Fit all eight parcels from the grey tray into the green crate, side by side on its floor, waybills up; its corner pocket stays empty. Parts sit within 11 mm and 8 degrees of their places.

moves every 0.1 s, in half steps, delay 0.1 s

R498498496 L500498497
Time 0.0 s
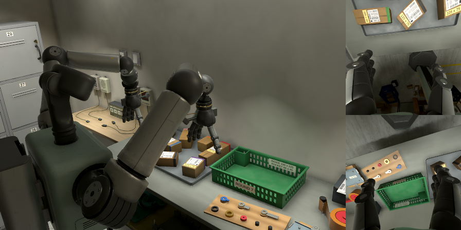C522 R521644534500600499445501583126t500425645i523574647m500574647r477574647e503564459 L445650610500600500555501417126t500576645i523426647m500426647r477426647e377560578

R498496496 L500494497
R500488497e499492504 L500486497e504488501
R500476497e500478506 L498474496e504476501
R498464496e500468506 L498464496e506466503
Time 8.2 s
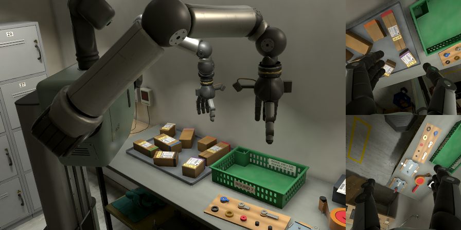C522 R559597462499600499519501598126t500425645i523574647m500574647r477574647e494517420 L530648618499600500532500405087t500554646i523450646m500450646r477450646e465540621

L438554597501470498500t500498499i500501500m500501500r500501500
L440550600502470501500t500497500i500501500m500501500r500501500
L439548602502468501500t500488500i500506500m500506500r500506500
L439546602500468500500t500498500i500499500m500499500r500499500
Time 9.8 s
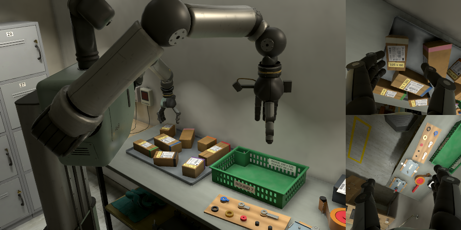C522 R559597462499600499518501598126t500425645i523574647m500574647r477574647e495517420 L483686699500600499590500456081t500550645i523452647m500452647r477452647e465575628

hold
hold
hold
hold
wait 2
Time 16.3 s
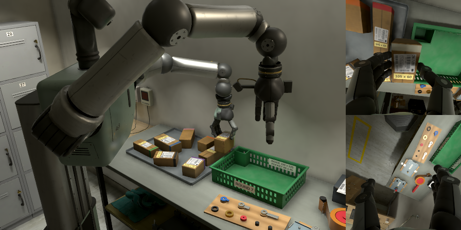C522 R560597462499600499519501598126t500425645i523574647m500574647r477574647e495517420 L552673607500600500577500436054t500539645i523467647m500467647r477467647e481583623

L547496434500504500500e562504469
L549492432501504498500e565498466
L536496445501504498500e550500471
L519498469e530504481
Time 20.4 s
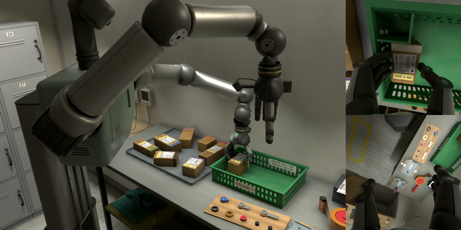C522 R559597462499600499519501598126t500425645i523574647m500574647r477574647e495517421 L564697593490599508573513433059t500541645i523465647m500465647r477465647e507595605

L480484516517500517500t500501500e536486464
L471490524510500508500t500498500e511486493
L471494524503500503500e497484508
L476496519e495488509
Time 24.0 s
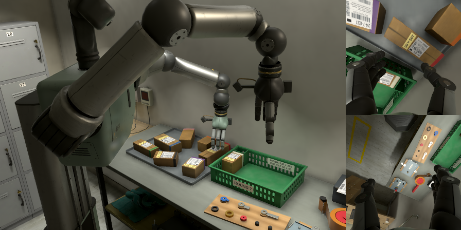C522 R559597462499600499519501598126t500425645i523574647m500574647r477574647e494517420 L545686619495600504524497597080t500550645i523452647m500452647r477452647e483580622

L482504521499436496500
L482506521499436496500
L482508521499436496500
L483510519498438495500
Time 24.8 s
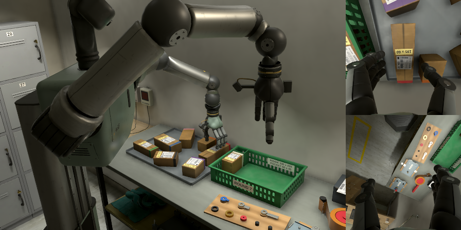C522 R559597462499600499519501598126t500425645i523574647m500574647r477574647e494517420 L539691628500600500437499577080t500550645i523452647m500452647r477452647e476579625

L496504501
hold
hold
hold
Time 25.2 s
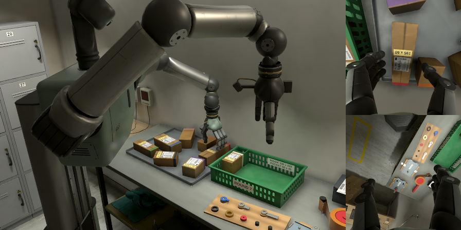C522 R559597462499600499519501598126t500425645i523574647m500574647r477574647e495517420 L538693629499600500431499572080t500550645i523452647m500452647r477452647e476579625

L496512492499500497500t500495500i500503500m500503500r500504500
L496526488t500494500i500505500m500505500r500505500
L495536490r500505500
L498538495t500497500i500505500m500505500r500505500
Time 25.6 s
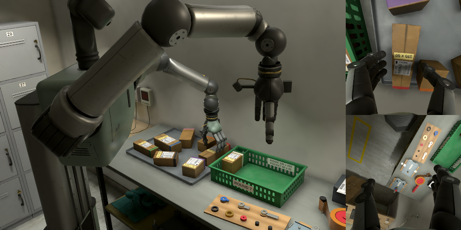C522 R559597462499600499519501598126t500425645i523574647m500574647r477574647e495517420 L538697628500600500431500572073t500546645i523455647m500455647r477455647e477580625

L499528497i500505500m500505500r500505500
L499514497t500499500i500505500m500505500r500505500
L499504497t500496500i500505500m500505500r500505500
L496500499i500505500m500505500r500505500
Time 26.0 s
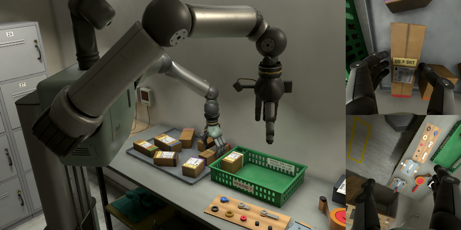C522 R559597462499600499519501598126t500425645i523574647m500574647r477574647e494517420 L538703627500600500431500572066t500544645i523460647m500460647r477460647e480583624

Lt500495500i500505500m500505500r500505500
Lt500495500i500505500m500505500r500505500
Lt500495500i500505500m500505500r500505500
Lt500499500i500505500m500505500r500505500
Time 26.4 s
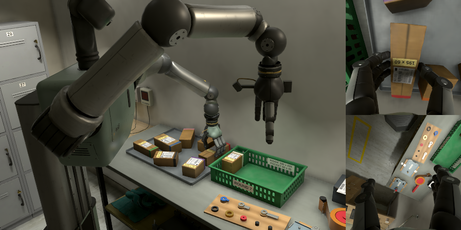C522 R559597462499600499519501598126t500425645i523574647m500574647r477574647e494517420 L538703627500600500431500572056t500540645i523466647m500466647r477466647e480583624

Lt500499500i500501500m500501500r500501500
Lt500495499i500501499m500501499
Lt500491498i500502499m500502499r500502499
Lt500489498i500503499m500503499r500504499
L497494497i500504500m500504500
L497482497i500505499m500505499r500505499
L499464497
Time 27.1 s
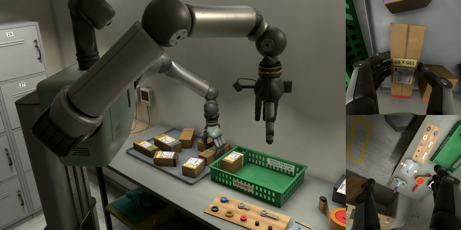C522 R559597462499600499519501598126t500425645i523574647m500574647r477574647e494517420 L538702627500600500431500572054t500538645i523466646m500466646r477466646e479583624

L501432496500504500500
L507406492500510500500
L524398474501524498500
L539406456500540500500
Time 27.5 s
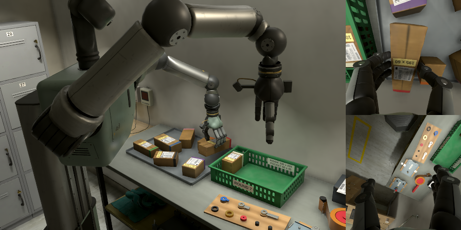C522 R559597462499600499519501598126t500425645i523574647m500574647r477574647e494517420 L539687626501600500435501576053t500538645i523467646m500467646r477467646e475578625

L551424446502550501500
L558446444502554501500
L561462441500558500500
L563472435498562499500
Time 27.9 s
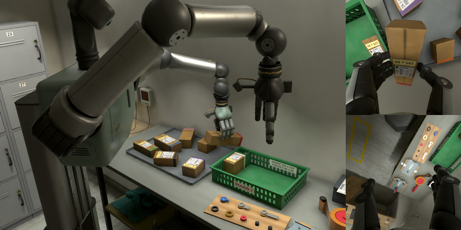C522 R559597462499600499518501598126t500425645i523574647m500574647r477574647e495517420 L551673615500600500467500594054t500538644i523466646m500467646r477470646e480578624

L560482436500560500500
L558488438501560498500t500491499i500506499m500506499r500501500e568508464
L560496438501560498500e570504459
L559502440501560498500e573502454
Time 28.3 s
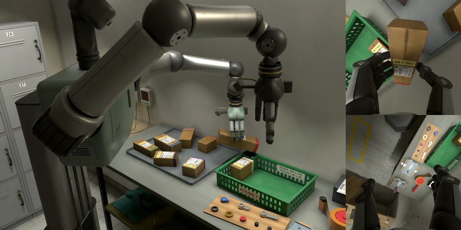C522 R559597461499600499519501598126t500425645i523574647m500574647r477574647e494517420 L565670602500600500513500599054t500537645i523466646m500466646r477471646e494581617

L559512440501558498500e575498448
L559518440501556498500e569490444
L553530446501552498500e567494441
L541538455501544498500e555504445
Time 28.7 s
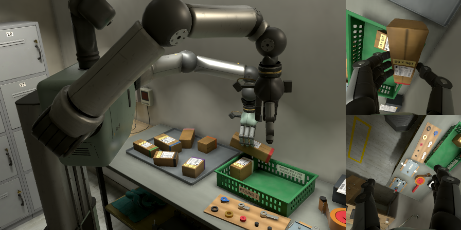C522 R559597462499600499519501598126t500425645i523574647m500574647r477574647e494516420 L578674589500600499553500585053t500537645i523466646m500466646r477471645e508580607

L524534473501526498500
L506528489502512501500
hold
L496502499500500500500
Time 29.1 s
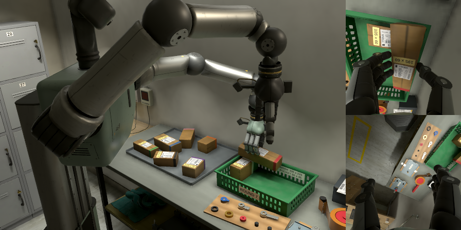C522 R559597461499600499519501598126t500425645i523574647m500574647r477574647e494516420 L583681585500600500567500574052t500537645i523466646m500467646r477471645e516581599

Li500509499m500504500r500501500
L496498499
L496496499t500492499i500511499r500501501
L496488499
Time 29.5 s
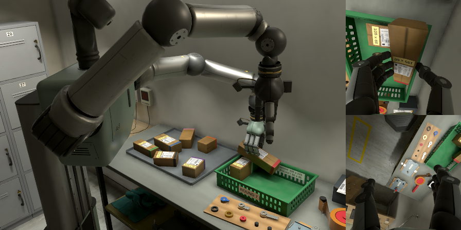C522 R559597462499600499519501598126t500425645i523574647m500574647r477574647e494516420 L583681585500600499567500574048t500536645i523465646m500470646r477472645e516581599

L496474501
L484448509499494497500
L467428520499488496500e466464541
L437434541496478494500e432466567
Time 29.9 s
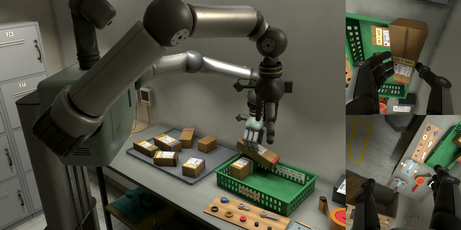C522 R560597462499600499518501598126t500425645i523574647m500574647r477574647e494516420 L581674586501600499565500576047t500536645i523465647m500471646r477472646e514579602

L409452559492470493500e397484581
L394474573490464492500e378500582
L395492575490464492500
L396508574489464494500
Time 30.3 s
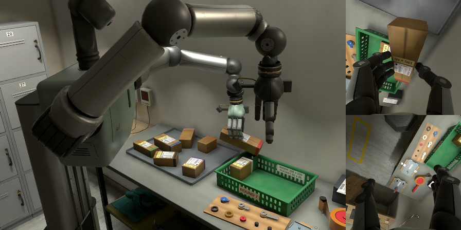C522 R559597462499600499518501598126t500425645i523574647m500574647r477574647e494516420 L563666600508600495546501589047t500536645i523465647m500471646r477473646e492575619

L398516572487464493500
L399526570487466493500
L400536569487466493500
L404548568489468496500
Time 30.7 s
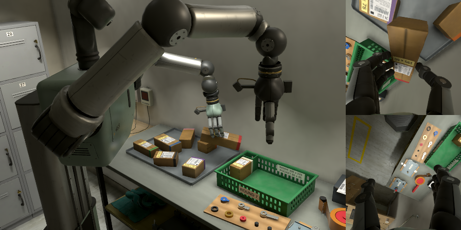C522 R559597462499600499519501598126t500425645i523574647m500574647r477574647e495517420 L541671616515598489521508597047t500536645i523465647m500471646r477473646e464575628

L410560564489470496500e425506501
L424574554489474496500
L444578540491480497500
L464570525496488499500m500502500r500501500
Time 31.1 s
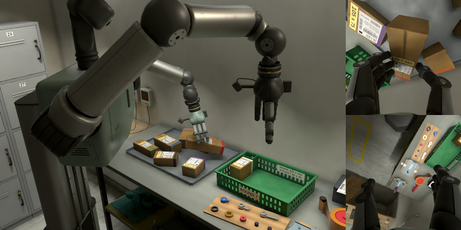C522 R559597462499600499519501598126t500425645i523574647m500574647r477574647e495517420 L523686628520597484500516599047t500536645i523465647m500471646r477473646e446576629

L483554511
L493536502
L496524499t500491499m500503500
L497514497
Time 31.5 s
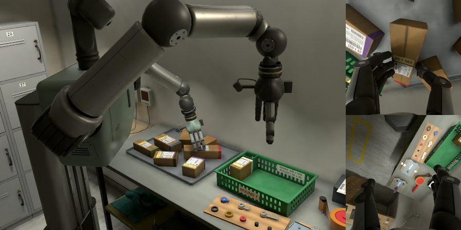C522 R560597462499600499519501598126t500425645i523574647m500574647r477574647e495517420 L520698631521596484497517598044t500535645i523467647m500473646r477473646e449576629

L497508497t500491499m500503500r500503500
L496506499i500506500m500503500
Li500507500r500504500
Lt500492498m500503499r500503499
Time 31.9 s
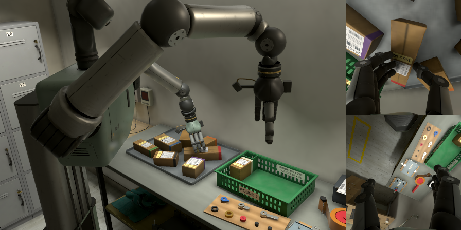C522 R559597461499600499519501598126t500425645i523574647m500574647r477574647e495517421 L520698631521596483497518598036t500530645i523470646m500476646r477476646e451577629

Li500509499r500503499
Lm500502500
L496492499t500499500i500505500m500496501r500496501
L498474495502498501500t500509501i500495501m500486502r500486502
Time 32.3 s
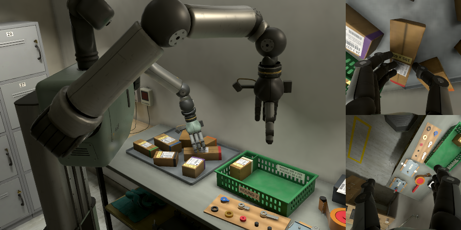C522 R559597461499600499519501598126t500425645i523574647m500574647r477574647e495517421 L520698631521596483497518598032t500528644i523470646m500478645r477478645e451577629

L508452484503494503500t500517501i500486500m500480501r500480501
L521436469506490508500i500485500m500483500r500483500e496500501
L545440446511480517500t500511500
L567452424515470524500
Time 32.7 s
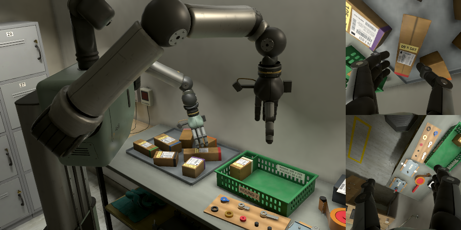C522 R559597462499600499519501598126t500425645i523574647m500574647r477574647e495517421 L523688627517598488490514598063t500541645i523460647m500460647r477460647e448576629

L579466413518466527500m500498500
L582474410522464527500
L582482410525462526500
L577486413526462524500
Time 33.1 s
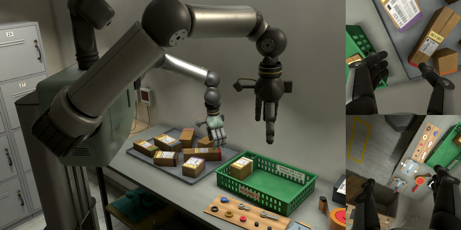C522 R560597462499600499519501598126t500425645i523574647m500574647r477574647e495517421 L541682609500600505464496593069t500544645i523457647m500457647r477458647e473577626

L576490410526464522500e677504399
L576498410529464521500e670504371
L573506418528468516500e650508356
L564516425525472513500e626510347
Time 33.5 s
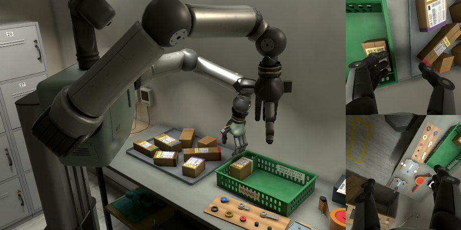C522 R559597462499600499519501598126t500425645i523574647m500574647r477574647e494517420 L558681591480596522443471577069t500544645i523457647m500457647r477458647e510578606

L541518449518482509500e580512380
L519514475509492503500e542512428
L503510492
hold
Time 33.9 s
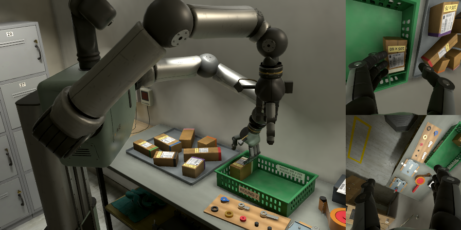C522 R560597461499600499519501598126t500425645i523574647m500574647r477574647e494516420 L566685582471591530437459565069t500544645i523457647m500457647r477458647e528580582

L496498499501500498500
hold
L499498496500500500500
L497498497
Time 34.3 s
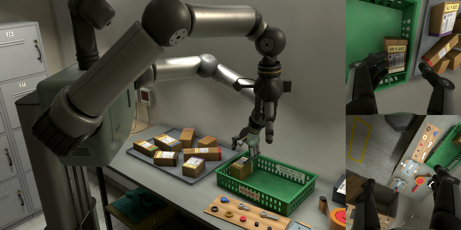C522 R559597462499600499518501598126t500425645i523574647m500574647r477574647e494516421 L566685583472591530436459565069t500544645i523457647m500457647r477458647e528580581

hold
hold
hold
L496496501
